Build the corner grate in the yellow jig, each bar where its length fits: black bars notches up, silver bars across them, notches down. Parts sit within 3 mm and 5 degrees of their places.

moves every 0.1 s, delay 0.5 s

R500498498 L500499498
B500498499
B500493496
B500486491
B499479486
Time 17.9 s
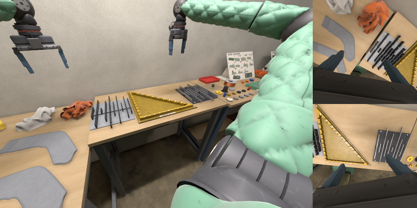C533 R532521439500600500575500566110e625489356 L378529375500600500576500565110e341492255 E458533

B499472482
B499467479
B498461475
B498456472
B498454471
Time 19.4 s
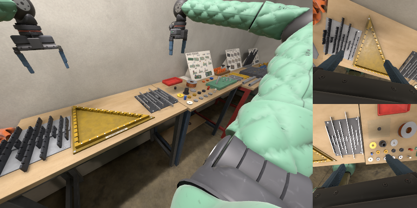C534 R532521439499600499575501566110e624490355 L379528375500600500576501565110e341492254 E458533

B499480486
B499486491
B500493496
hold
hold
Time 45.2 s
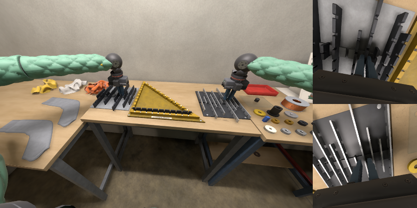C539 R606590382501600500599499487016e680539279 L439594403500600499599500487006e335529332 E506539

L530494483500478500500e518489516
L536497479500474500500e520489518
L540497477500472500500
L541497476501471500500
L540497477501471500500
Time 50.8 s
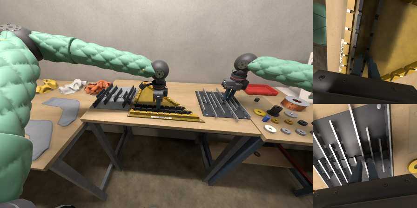C539 R605590382501600500599499487016e679539279 L500593368500600500513500599015e377510359 E506539

L462489514500518500500e468510485
L448495519500524500500e458516479
L442498521500527500500e456519476
L440499522500528500500e457520474
L441499522500529500500e462519474
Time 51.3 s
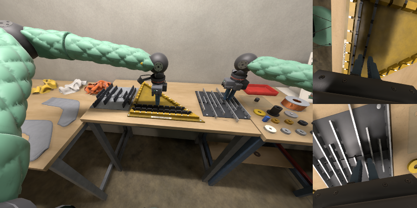C539 R605590382501600500599499487016e679539279 L497584370500600500518500598015e371508355 E506539

L441499523500529501500e464520474
L441499523501529501500e468518474
L440499523501529500500e470517473
L439499523500529500500e473516474
L441499522500529501500e477516477
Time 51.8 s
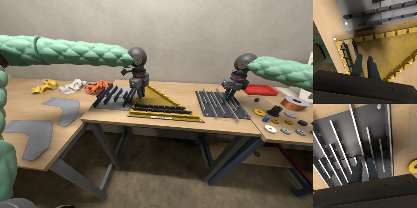C539 R606590382501600500599499487016e680539279 L470583381501600500560500580015e347516341 E506539

L443499522500528501500e481512479
L445500521500526500500
L449501519501525500500
L459506515501521501500
L468509512500516501500
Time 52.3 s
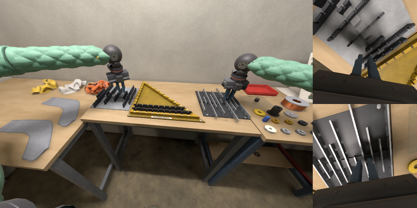C539 R606590382501600500599499487016e680539279 L438583394501600500592500539015e330525325 E506539

L478510508500511501500
L487506504501506500500e500500500
L495502501501503500500e502499503
hold
hold
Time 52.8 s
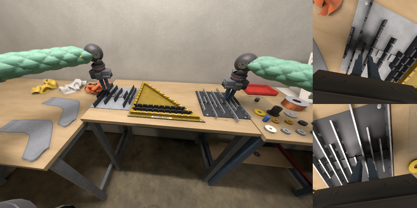C539 R606590382501600500599499487016e680539280 L413585405500600500600500496015e322531315 E506539

hold
hold
hold
hold
L501498499
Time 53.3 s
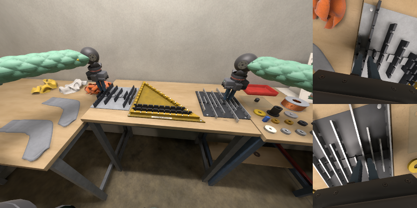C539 R606590382501600500599499487016e680539280 L408588407500600500599500487015e321532314 E506539

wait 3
L501505499
L501510500
L501513500
L500512499
L500509498
L500504499500500500485
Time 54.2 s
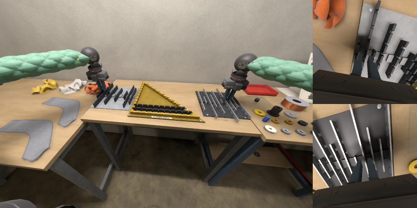C539 R606590382501600500599499487016e680539279 L408588407500600500599500487015e321532314 E506539

hold
hold
hold
L500498499
L500493499
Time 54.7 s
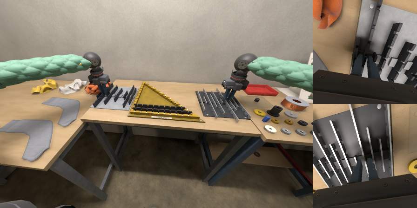C539 R606590382501600500599499487016e680539279 L409594407500600500599500487015e321534315 E506539

L500486499
L501475499
L502467498500499500500e505488505
L509468496500496500500
L518476493500491500500
L533487489500484501500
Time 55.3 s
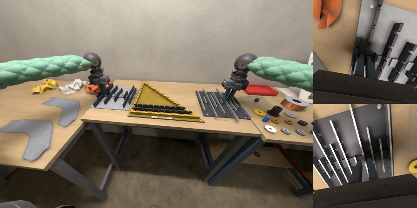C539 R606590382501600500599499487016e680539279 L408593407500600500599500487006e321534315 E506539

L546493485500478501500
L554497482500474500500e522488528
L558498481501472500500e525486530
L558498481501471500500e528486532
L558498480500471500500e531486533
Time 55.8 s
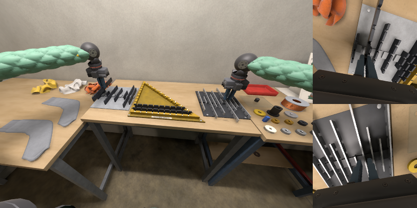C539 R606590382501600500599499487016e680539280 L413581405500600500600500497006e324528317 E506539

L559497480500470500500e534485534
L558498480500471500500e537486534
L559497480501471500500e540485534
L558498480501470500500e542485533
L556497481501471500500e545485532
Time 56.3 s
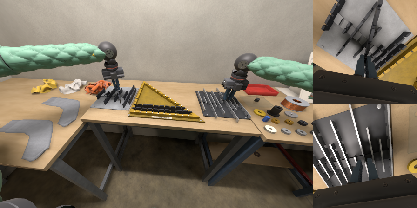C539 R606590382501600500599499487016e680539279 L442581395499600501589501546006e336521331 E506539

L553497482500473499500e545486529
L547497483500476499500e542489525
L540498486500479500500e538490521
L529501489500485500500e531494516
L520505492501489500500
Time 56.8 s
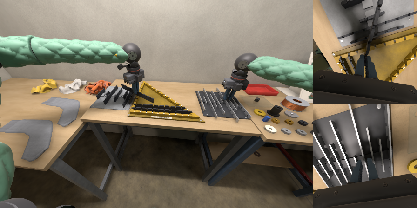C539 R606590382501600500599499487016e679539279 L473580385498600500552501586006e357512347 E506539

L511509495501493499500
L504511498
L500510499
L500506499500500500500
hold
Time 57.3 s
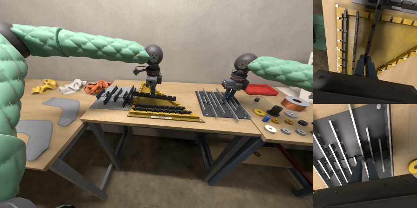C539 R605590382501600500599499487016e679539279 L494581377497600500517501599006e373506355 E506539

hold
hold
L498498499
hold
L499498499
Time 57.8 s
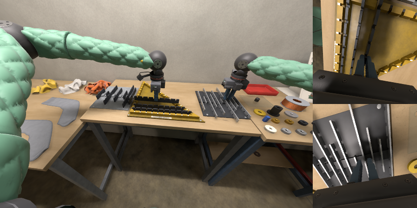C539 R606590382501600500599499487016e679539279 L497587376498600500513500599006e375508357 E506539

L499498499
L498498499
hold
hold
hold
L499499499
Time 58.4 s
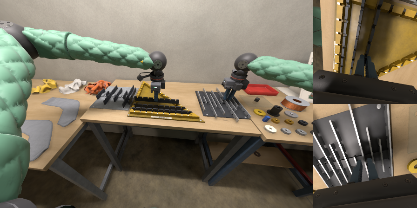C539 R606590382501600500599499487016e679539279 L497587376498600500513500599006e375508357 E506539

L499501500
L499502500
L499503500
L500502499
L502500498
L502499498
L501501499
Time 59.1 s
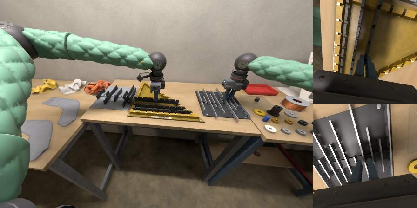C539 R606590382501600500599499487016e679539279 L496587377498600500513500599006e375509357 E506539

L499503499
L498503499500500499500
L498503499
L498503499500500498500
L499504499
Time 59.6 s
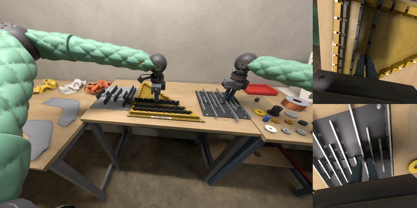C539 R606590382501600500599499487016e679539279 L497589377498600500513500599006e376510358 E506539

L499504500e503504503
L499503499
L499500499
hold
hold
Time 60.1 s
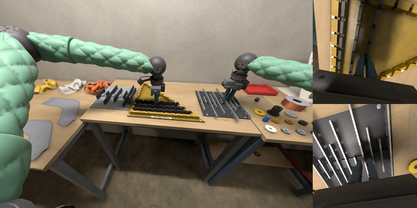C539 R605590382501600500599499487016e679539279 L497592377500600500512500599006e374512358 E506539

L499500499500500500510
L499499499500500500509
hold
L499497499
L499492499
L498486499
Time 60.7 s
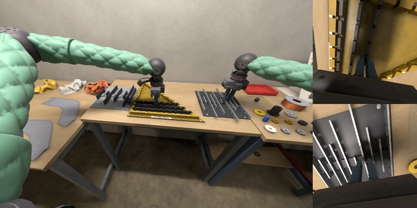C539 R606590382501600500599499487016e679539279 L497593377500600500513500599006e375512358 E506539

L497478500500501500500
L495474502500504500500
L489479505500510500500
L482489508500517500500e489504495
L475495511500523500500e483508493
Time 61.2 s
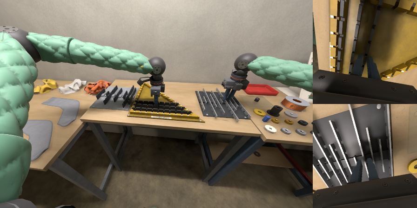C539 R606590382501600500599499487016e679539279 L497591377500600500513500599015e374511358 E506539

L470497513500527500500e480512492
L469498514500529500500e480515492
L469499515500530500500e480515491
L469499515500530500500e482514491
L469499515500530500500e482513491
